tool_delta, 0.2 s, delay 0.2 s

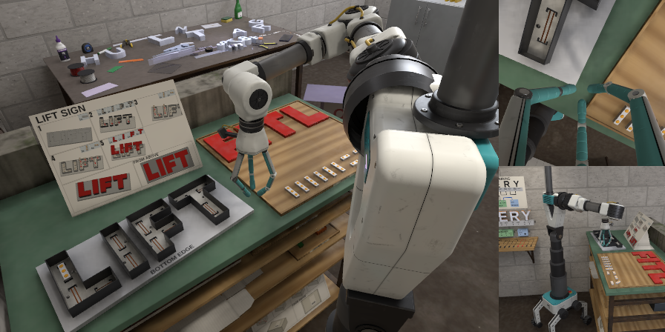R -8 617 699, 0 100 0, 80 0 60, 22, tips 0 -18 199, 15 9 199, -14 8 200. Base. Camera 1549, -2 60 80, 100 3 0

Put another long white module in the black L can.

R479607507500500501500t500501500i500500500m500500500 B500500500
